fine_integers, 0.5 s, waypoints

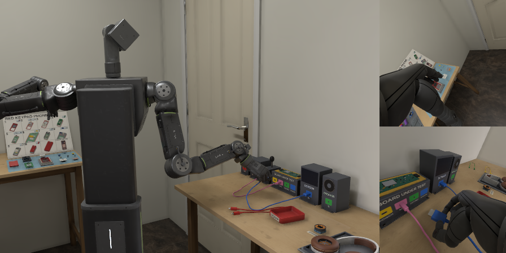R 120 -646 73, 36 -31 -88, -67 -74 -1, 6, tips 16 26 91, 15 52 92, 6 38 52, -9 37 47, -19 35 42. L 392 411 344, 0 0 -100, -100 0 0, 81, tips 13 10 103, 18 -89 104, 3 -90 105, -11 -90 102, -24 -88 86. Base. Camera -1445 -340 623, 98 2 -18, 1 -100 -2
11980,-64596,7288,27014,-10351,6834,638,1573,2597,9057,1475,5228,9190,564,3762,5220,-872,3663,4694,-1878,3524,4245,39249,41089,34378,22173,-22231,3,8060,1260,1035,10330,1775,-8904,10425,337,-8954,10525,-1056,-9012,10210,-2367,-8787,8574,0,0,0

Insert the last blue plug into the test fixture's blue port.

10315,-73822,3288,24371,-14573,5861,0,1905,5315,7050,2185,2581,6982,563,3753,5217,-880,3582,4586,-1849,3519,4252,39204,41017,34400,22181,-22234,-11,8060,1260,1035,10330,1775,-8904,10425,337,-8954,10525,-1055,-9012,10210,-2367,-8787,8574,0,1,0
